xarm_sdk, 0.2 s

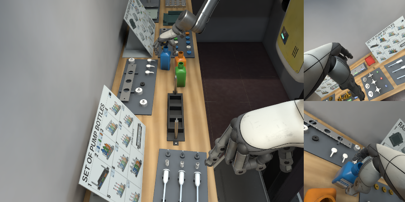R 557 -434 953, -1 0 -100, 98 -20 0, 81, tips 11 3 133, 26 100 136, 7 100 135, -11 43 71. L 415 536 1389, 0 0 -100, -100 0 0, 74, tips 9 10 133, 16 -112 134, 6 -47 80, -11 -44 72. Base. Camera 550 769 1760, 6 -71 -70, -100 -4 -4
right.set_servo_cartesian([556.7, -434.4, 952.7, -179.7, 0.1, 78.7])
right.set_gripper_position(661)
right.move_thumb(10.8, 2.8, 133.4)
right.move_index(25.5, 99.6, 135.7)
right.move_middle(6.6, 99.7, 135.3)
right.move_ring(-11.1, 43.5, 71.5)
left.set_servo_cartesian([414.8, 536.4, 1389.1, 179.9, -0.1, -90.0])
left.set_gripper_position(604)
left.move_thumb(8.7, 10.1, 133.0)
left.move_index(16.3, -112.2, 134.2)
left.move_middle(6.3, -47.3, 80.1)
left.move_ring(-11.2, -43.6, 71.8)
base.move(0.0, 0.0, 0.0)

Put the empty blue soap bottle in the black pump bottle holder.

right.set_servo_cartesian([556.3, -434.1, 948.9, -179.9, 0.1, 78.7])
right.set_gripper_position(660)
right.move_thumb(10.7, 3.0, 133.5)
right.move_index(25.6, 99.5, 135.7)
right.move_middle(6.4, 99.5, 135.3)
right.move_ring(-11.1, 43.5, 71.6)
left.set_servo_cartesian([414.4, 536.7, 1388.9, 179.9, 0.0, -90.0])
left.set_gripper_position(603)
left.move_thumb(8.8, 9.9, 133.1)
left.move_index(16.8, -112.5, 134.8)
left.move_middle(6.3, -47.0, 80.6)
left.move_ring(-11.2, -43.6, 72.0)
base.move(0.0, 0.2, 0.0)
